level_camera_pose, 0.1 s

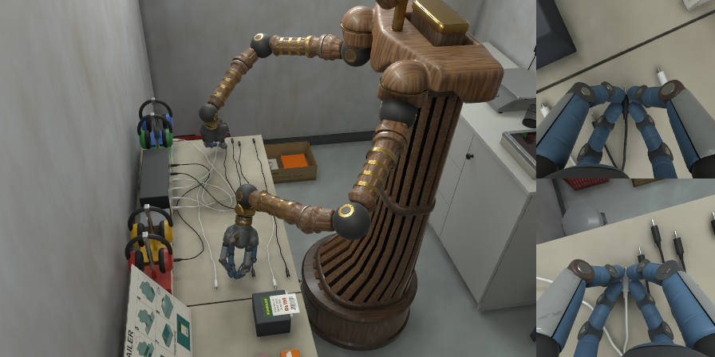R -230 1332 1906, 6 87 49, 63 35 -70, 14, tips 0 -16 177, 16 0 177, 2 17 178, -18 -2 177. L -102 1334 1103, -14 86 -48, -85 -36 -40, 16, tips 0 17 177, 15 0 177, 2 -18 177, -17 1 178. Base. Camera 1381, 0 63 77, 100 -1 0
R442833726506587549563535430014t500500500i500500500m500500500r500500500 L475833526486586452415464460016t500500500i500500500m500500500r500500500 B500500500

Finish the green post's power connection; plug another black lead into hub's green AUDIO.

R446833723514587548551535422012m499498499r501502500 L470833529479586455410465475014t500501500m499502499r501499500
